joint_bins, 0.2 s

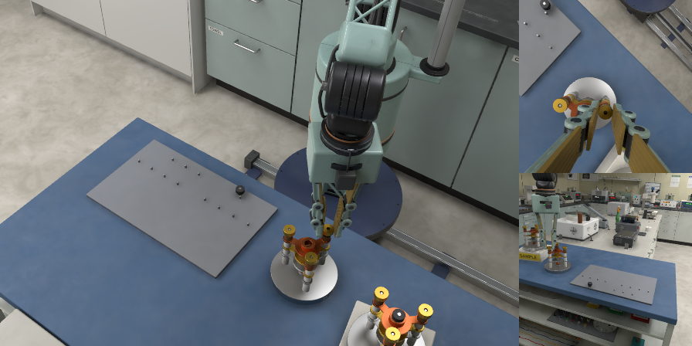R joints -6 31 96 0 54 165, 801 85 1013, 0 0 -100, -36 93 0, 24. Torso joints 27. Base. Camera 1555 172 1939, -65 -21 -73, -34 94 4

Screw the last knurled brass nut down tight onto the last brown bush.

128 128 128 128 127 68 56 128 128 128 128
